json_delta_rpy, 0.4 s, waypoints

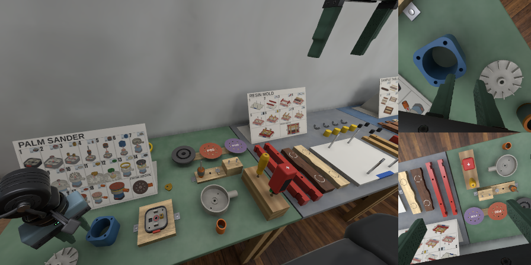R 405 -386 533, 0 0 -100, 0 100 0, 110. L 409 263 99, -1 0 -100, -60 80 0, 27. Base. Head -16 36. Camera 167 -24 566, 77 -22 -59, -28 -96 0

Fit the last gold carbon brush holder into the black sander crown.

{"right": {"position": {"x": 0.1, "y": -0.1, "z": -0.2}, "rotation": {"roll": -0.1, "pitch": 0.0, "yaw": 0.0}}, "left": {"position": {"x": -4.6, "y": 115.9, "z": -4.9}, "rotation": {"roll": 0.2, "pitch": 0.0, "yaw": 22.2}}, "base": {"forward": 0.0, "left": 0.1, "turn_left": 0.0}}
